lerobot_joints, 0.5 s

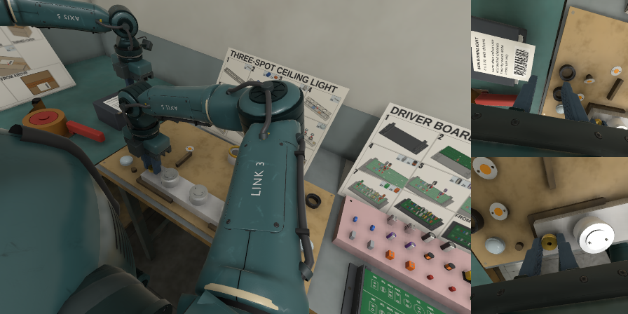R joints 98 -15 -108 80 -79 72 -88, 354 156 49, 0 0 -100, -1 -100 0, 24. L joints 111 56 -115 91 -79 82 -149, 495 338 132, 1 0 -100, -1 -100 0, 39. Torso joints 308. Base. Camera 87 -194 512, 66 28 -70, 49 -86 13
{"right_j1.pos": 97.5, "right_j2.pos": -14.8, "right_j3.pos": -108.0, "right_j4.pos": 79.8, "right_j5.pos": -78.8, "right_j6.pos": 71.8, "right_j7.pos": -87.8, "right_grip.pos": 22, "left_j1.pos": 111.0, "left_j2.pos": 56.1, "left_j3.pos": -115.0, "left_j4.pos": 90.6, "left_j5.pos": -78.7, "left_j6.pos": 82.3, "left_j7.pos": -149.1, "left_grip.pos": 36, "t1.pos": 308.4, "forward.pos": 0.0, "left.pos": 0.0, "turn_left.pos": 0.0}

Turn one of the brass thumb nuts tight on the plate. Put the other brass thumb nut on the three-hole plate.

{"right_j1.pos": 98.9, "right_j2.pos": -14.2, "right_j3.pos": -106.7, "right_j4.pos": 80.5, "right_j5.pos": -77.9, "right_j6.pos": 72.9, "right_j7.pos": -87.3, "right_grip.pos": 35, "left_j1.pos": 111.1, "left_j2.pos": 56.1, "left_j3.pos": -115.0, "left_j4.pos": 90.6, "left_j5.pos": -78.7, "left_j6.pos": 82.4, "left_j7.pos": -149.0, "left_grip.pos": 36, "t1.pos": 308.4, "forward.pos": -0.2, "left.pos": 0.0, "turn_left.pos": 0.0}
